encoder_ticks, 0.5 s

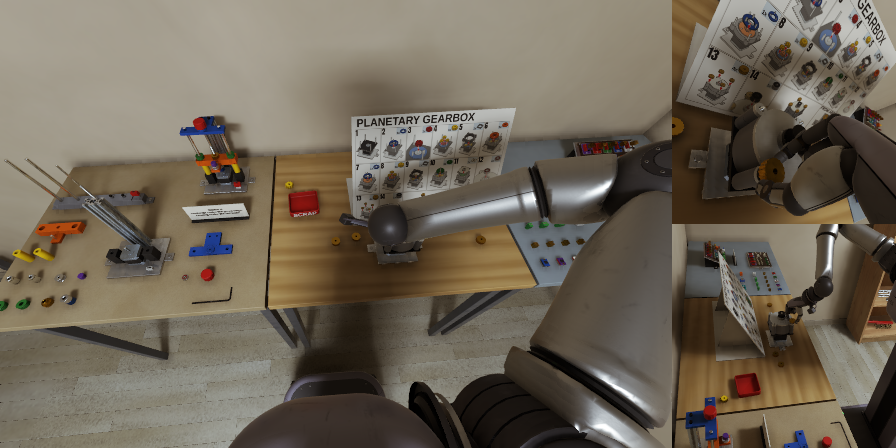R joints 120 42 40 129 57 76 -50, 438 -160 127, 0 0 -100, 78 -63 0, 12, tips 13 22 104, 13 54 105, 5 38 53, -9 36 47. Torso joints 809. Base. Camera 121 -6 669, 55 -4 -83, -7 -100 0
3414,2530,2505,3513,2693,2908,1479,12,13,22,104,13,54,105,5,38,53,-9,36,47,809,0,0,2048

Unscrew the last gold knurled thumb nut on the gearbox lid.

3490,2633,2406,3567,2535,2712,1224,0,12,31,102,14,45,102,5,38,52,-9,36,47,809,0,0,2048
